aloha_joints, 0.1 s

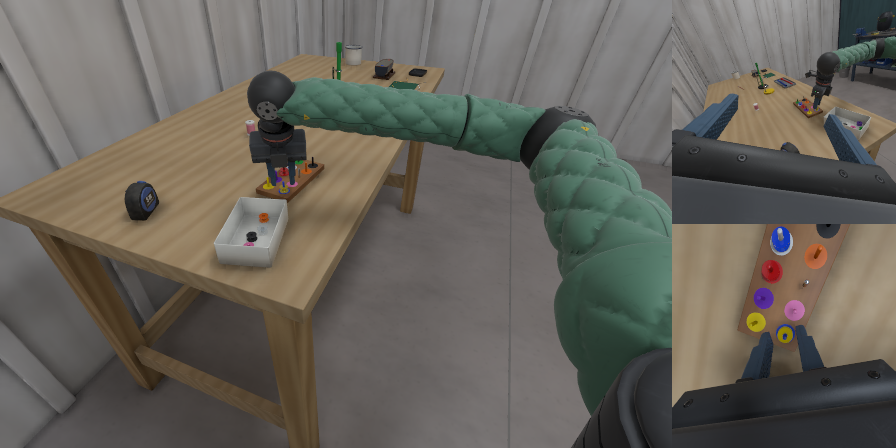R joints 84 51 -80 109 -107 93 78, 796 -265 48, 24 -10 -97, -37 -93 0, 30. L joints 50 33 -15 103 -74 66 -55, 818 184 309, 24 -97 -7, -90 -19 -40, 110. Torso joints 533. Camera 139 -42 455, 69 -38 -62, -48 -88 0
[0.877, 0.580, -0.257, 1.792, -1.286, 1.158, -0.958, 1.00, 1.473, 0.896, -1.400, 1.903, -1.867, 1.624, 1.357, 0.28, 0.533]

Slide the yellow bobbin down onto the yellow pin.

[0.877, 0.580, -0.257, 1.793, -1.286, 1.158, -0.958, 1.00, 1.456, 0.897, -1.406, 1.904, -1.884, 1.609, 1.360, 0.28, 0.533]
